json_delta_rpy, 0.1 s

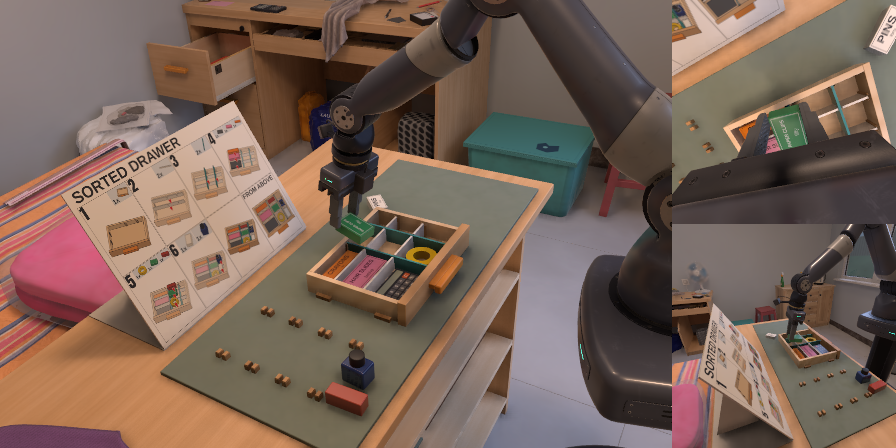R 585 -190 108, 17 -8 -98, -43 -90 0, 41. Base. Camera 284 801 741, 26 -81 -53, -96 -26 -7

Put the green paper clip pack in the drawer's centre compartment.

{"arm": {"position": {"x": -9.6, "y": -4.5, "z": 0.0}, "rotation": {"roll": -0.8, "pitch": -1.0, "yaw": -9.6}, "grip": 0.33}}
